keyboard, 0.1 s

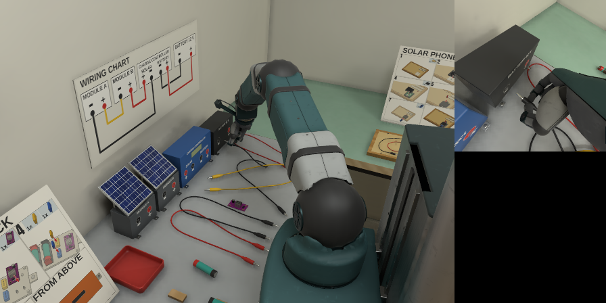R 17 775 1231, -37 92 -14, 38 29 88, 0, tips 18 36 106, 19 54 108, 6 45 63. Base. Camera 811, 0 54 84, 100 0 0

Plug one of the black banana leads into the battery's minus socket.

> a2 w2 q1
